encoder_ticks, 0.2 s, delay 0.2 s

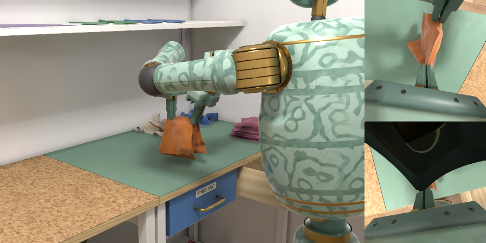R joints 88 1 -84 97 96 -117 125, 463 81 967, 39 5 -92, 13 -99 0, 2. L joints 87 16 -73 72 117 -123 -78, 573 95 963, 0 0 -100, -13 99 0, 2. Torso joints 308. Base. Camera -598 1001 1312, 75 -61 -24, -63 -78 0
3045,2059,1087,3156,3140,715,3466,2,3035,2236,1218,2862,3384,649,1160,2,308,0,0,2048

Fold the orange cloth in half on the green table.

3051,2058,1089,3155,3148,712,3467,4,3042,2235,1217,2861,3395,643,1165,0,307,0,0,2048
